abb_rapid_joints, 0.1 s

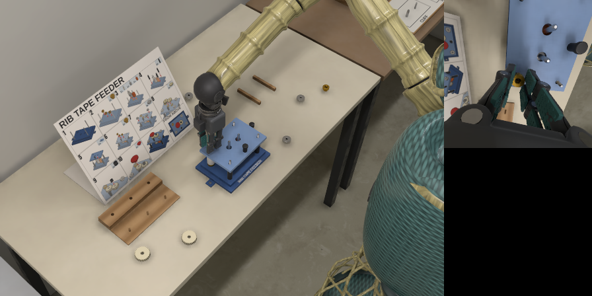R joints 124 21 55 105 -62 -64 1, 690 13 129, 0 0 -100, -92 40 0, 20. Torso joints 571. Base. Camera 154 985 1486, 28 -56 -78, -89 -46 0
MoveAbsJ [123.9,20.8,54.6,105.2,-62.1,-63.7,1.2], vmax, fine, tool0;
g_MoveTo 19.7;
Set_torso [570.9];
Set_base [0.0,0.0,0.0];

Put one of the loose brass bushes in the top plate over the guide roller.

MoveAbsJ [123.7,20.7,54.3,105.2,-62.4,-63.3,1.3], vmax, fine, tool0;
g_MoveTo 10.4;
